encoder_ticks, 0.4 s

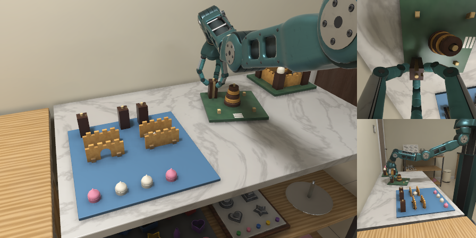R joints 23 60 40 -25 -69 -140, 647 -286 77, 0 0 -100, -49 87 0, 33, tips 0 -26 152, 23 13 152, -19 11 152. Torso joints 550. Base. Camera -66 398 514, 69 -51 -52, -60 -80 0
2308,2732,2508,1764,1267,458,33,0,-26,152,23,13,152,-19,11,152,550,0,0,2048

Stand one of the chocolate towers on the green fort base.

2308,2731,2508,1764,1267,458,45,0,-31,152,27,15,152,-26,14,152,550,0,0,2048
